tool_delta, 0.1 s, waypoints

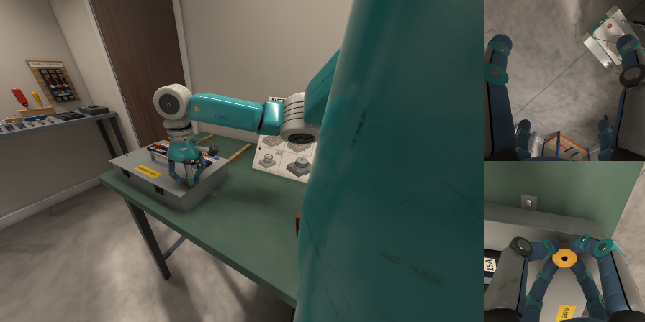R -150 278 378, 0 100 0, -91 0 -41, 18, tips 0 -15 122, 15 0 122, 0 17 122, -16 0 122. L -470 -81 -70, 0 100 0, 50 0 87, 126, tips 0 73 123, 73 0 123, 0 -73 123, -73 0 123. Base. Head -60 30. Camera 367, 0 50 87, 100 0 0

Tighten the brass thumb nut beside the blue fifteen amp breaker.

R499500500500499492487t500499500i501500500m500501500r499500500 L500500501500500500500 B500500501 E504500
